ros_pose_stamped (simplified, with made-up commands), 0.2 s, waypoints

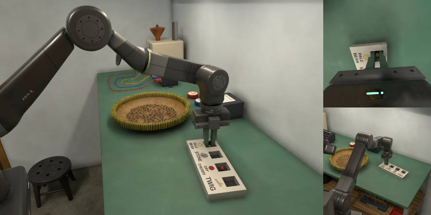R 734 -143 24, 0 0 -100, 93 -37 0, 12. Camera 295 -656 467, 42 81 -42, 88 -48 -5
pose: {position: {x: 0.7340, y: -0.1430, z: 0.0242}, orientation: {x: 0.826, y: 0.563, z: -0.002, w: 0.001}}
gripper: {position: 0.0120}

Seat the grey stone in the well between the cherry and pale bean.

pose: {position: {x: 0.7340, y: -0.1432, z: 0.0242}, orientation: {x: 0.826, y: 0.563, z: -0.002, w: 0.001}}
